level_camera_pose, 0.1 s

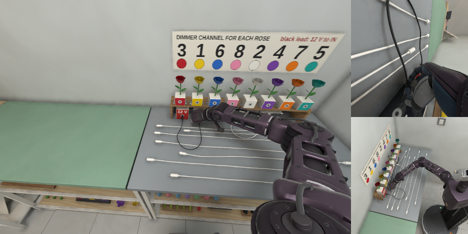R 122 516 536, 15 70 70, -98 21 1, 3, tips 15 27 90, 17 47 92, 5 38 53, -8 36 47, -18 35 43. Base. Camera 543, 0 68 73, 100 0 0
R531629384515570570402521501003t500500500i500500500m500500500r500500500l500500500 B500500500

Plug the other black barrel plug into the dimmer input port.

R530629384515570570402521501000t501512494i500489493r499500500l501499500
